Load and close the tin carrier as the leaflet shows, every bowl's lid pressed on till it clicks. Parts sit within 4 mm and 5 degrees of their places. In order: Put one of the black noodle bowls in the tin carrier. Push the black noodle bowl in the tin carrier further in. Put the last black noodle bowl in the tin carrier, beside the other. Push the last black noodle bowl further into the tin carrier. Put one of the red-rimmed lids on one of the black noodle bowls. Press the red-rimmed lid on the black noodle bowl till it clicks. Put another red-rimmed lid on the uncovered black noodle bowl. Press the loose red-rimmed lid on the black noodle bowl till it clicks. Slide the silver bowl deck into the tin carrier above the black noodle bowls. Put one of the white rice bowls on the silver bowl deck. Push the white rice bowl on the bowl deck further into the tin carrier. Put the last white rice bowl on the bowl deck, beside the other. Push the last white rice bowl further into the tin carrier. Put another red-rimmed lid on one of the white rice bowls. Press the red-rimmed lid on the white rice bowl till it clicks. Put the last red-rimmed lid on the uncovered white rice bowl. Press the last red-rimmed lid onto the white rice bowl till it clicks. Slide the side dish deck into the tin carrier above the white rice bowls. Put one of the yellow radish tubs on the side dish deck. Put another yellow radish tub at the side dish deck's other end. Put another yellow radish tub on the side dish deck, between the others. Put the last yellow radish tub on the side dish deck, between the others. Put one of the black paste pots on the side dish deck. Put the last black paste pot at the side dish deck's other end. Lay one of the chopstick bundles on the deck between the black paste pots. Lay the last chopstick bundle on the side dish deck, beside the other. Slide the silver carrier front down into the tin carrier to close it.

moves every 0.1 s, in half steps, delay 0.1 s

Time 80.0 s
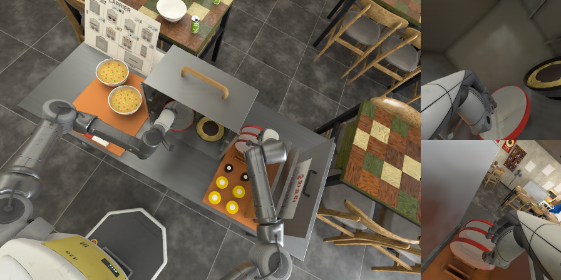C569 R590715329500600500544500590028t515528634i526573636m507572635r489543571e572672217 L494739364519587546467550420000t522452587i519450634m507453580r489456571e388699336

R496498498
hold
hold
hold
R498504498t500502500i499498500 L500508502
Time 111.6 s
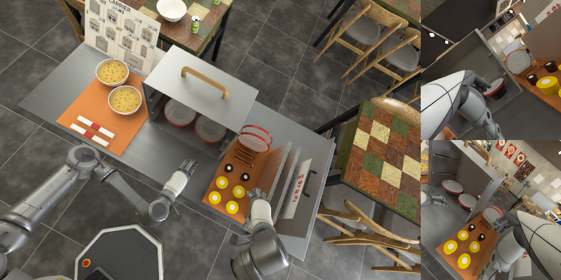C569 R563690254501600501527499596104t509490633i525612635m507613635r488613631e576643145 L511736292525586544457550425104t509510633i524388635m507388635r488387631e412710298

B489494500
hold
hold
hold
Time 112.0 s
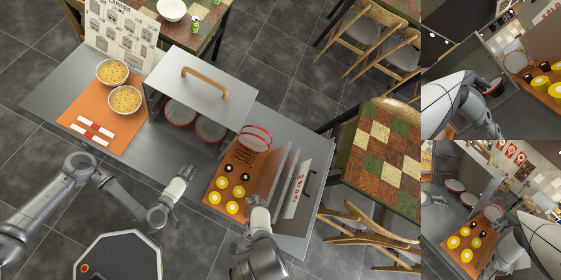C569 R563691251500600500527500596104t509490633i525612635m507613635r488613631e574643139 L511737289524587543457550425104t509510633i524388635m507388635r488387631e410710291

hold
hold
hold
hold
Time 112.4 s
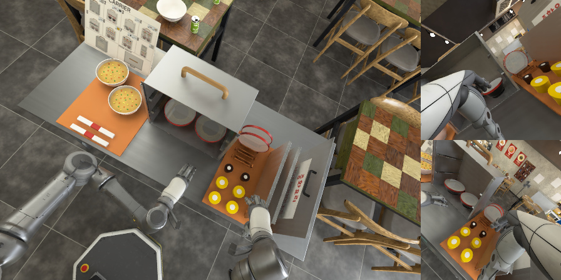C569 R562691250501600500527500596104t509490633i525612635m507613635r488613631e574643138 L511736288525587544457550425104t509510633i524388635m507388635r488387631e411710291

hold
hold
R498498500500502500500t500502501m500499500r500499500 L496498498502500500500m500501500r500501500
R504500504504510500500t501506501i500496501m500496500r500496500 L496500490510498504500t501496501i500503500m500505500r500504500
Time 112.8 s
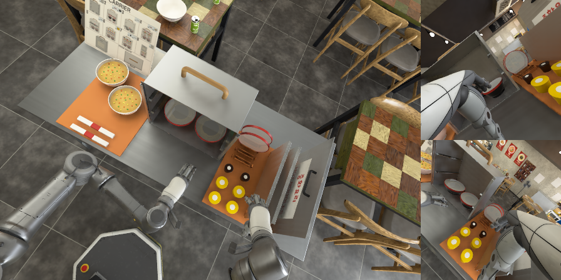C569 R563691251500600500527500596104t509490633i525612635m507613635r488613631e574643139 L511737289525587544457550425104t509510633i524388635m507388635r488387631e411710291

R514504514508520498500t501509500i500493500m500493500r500492500 L494504484522496508500t501493501i500507500m500508500r500508500
R526508524514532498500t502510500i500491500m500490500r500490500 L492508474536494511500t502490501i500509500m500510500r500510500
R535512531518544496500t501507500i500491499m500489500r500490500 L489510466548492515500t501491500i501510500m500510500r500510500
R541516535520552496500i500490500m500489500r500490500 L487512462558490519500i501510500m500506500r500510500e553528455
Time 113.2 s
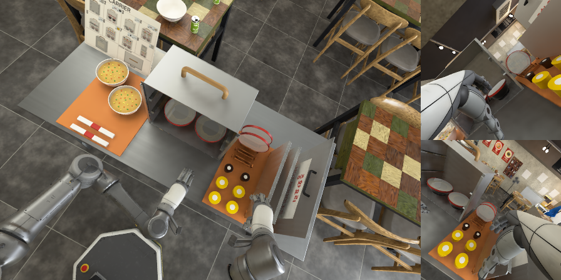C569 R567692255502600507544493590086t510501636i525603635m507603635r488603631e575645140 L509738285518578560456561434089t510502634i524397635m507398635r488397631e415711289

R543518539522556496500t500502498i500490500m500489500r500490500 L487514458562488521500i500506500m500505500r500505500e543548441
R545518543524558496500t501505500i500489500m500490500r500489500 L485518458562488523500t499509498i500501500m500501500r500504500e523572428
R545518543524558494500t501508500i500489500m500489500r500489500 L483518458564488523500t500492501i499509500m500508500e507578424
R543516543524558494500t502510500i500489500m500489500r500489500 L481520460564488523500t500497500i500502500m500502500e501568430
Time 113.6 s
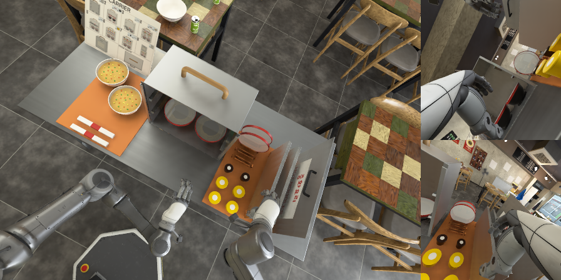C569 R577696264509598520575480564068t511505634i525590635m507590635r488590631e576654148 L506739278502546589449577461082t510502634i525404635m506403635r488404631e424720278

R543516543524558494500t502511500i500490500m500489500r500489500 L483520462564488523500t501494500i500501500m500502500e501552440
R545518545524560494500t502511500i500495500m500495500r500495500 L483520464564490523500e499542448
R545518545524560494500t502511500i500495500m500495500r500495500 L483520466564490521500t501497500e495538452
R543518545522560494500t499500500i500499500m500499500 L481520468564490521500t500490500i500506500m500503500e489536456
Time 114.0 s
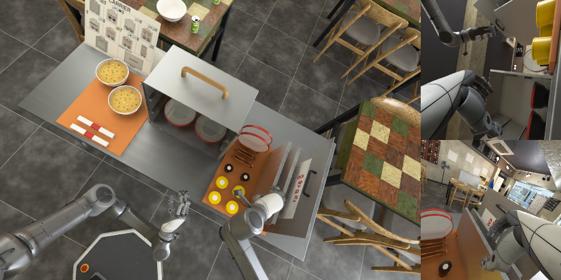C569 R588700273522593529592470524044t513519634i525579635m507578635r488579631e574663163 L503742271490501600438578493072t511495634i525407635m506406635r488405631e424732265

R543518545522560494500t500506499i500494499m500496499 L481520468564488523500t501475498i499514499m500508499e483534460
R543516545524560494500t500501500i500498500m500499500 L481518470564488523500t500501500i500498500m500499500e481530466
R543516545524558494500t501504500 L481518472562488523500t499506500i500495501m500499501r500502500e480526474
R541516543522554494500t500503500i500499500m500499500 L480518474564490523500t498513500i501491500m500495501r500501500e478520484
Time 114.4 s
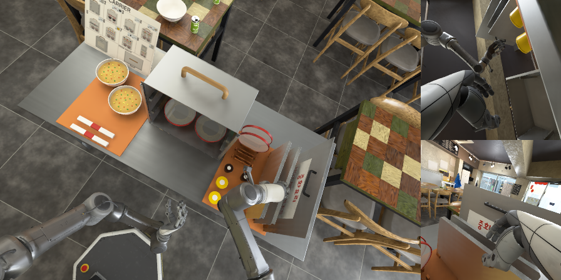C569 R598703283537587531592468479036t514523634i525575635m507575635r488576631e567671181 L500744263486455588426564521057t513483634i524412635m507409635r488405631e421739256

R537514539518550494500t501512498i499494499m500497499 L480518476564490523500e476516492
R529510529516540494500t500501500i500501500m500501500 L480516476564488523500r500499500e472512501
R518506522512530496500m500501501 L480514476564488521500e474502514
R508500510506516498500m500502501 L478512476564488521500
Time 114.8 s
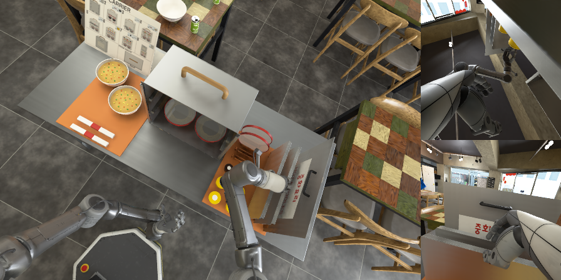C569 R606707290550582528580470447029t515529633i525573635m507575635r488576631e556675199 L496746256491419558415537538069t512492634i525406635m506406635r488406631e416742254

L478510478564488523500
L480508478560490521500
L482506480556490519500
L486504486544492513500
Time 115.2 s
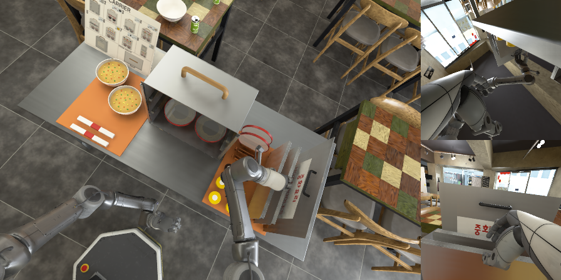C569 R607707291551582527577470443034t514526634i525576635m507576635r488576631e552676204 L493748250502402518409506541069t512492634i525406635m506406635r488406631e411739263

R498498498 L490502492530494509500
L494498494516498506500
L496498498508498502500
L498498498504500500500
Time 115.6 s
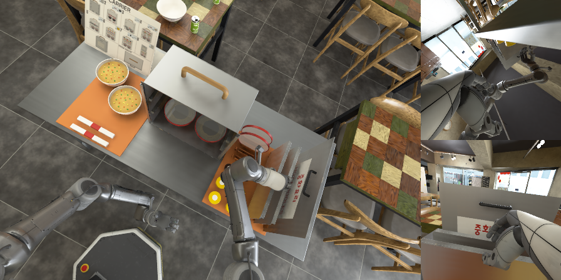C569 R607707291551582527577470444034t514526634i525576635m507576635r488576631e552676204 L491749247508400500408493538069t512492634i525406635m506406635r488406631e408735270

hold
hold
hold
R498506498
R498514496
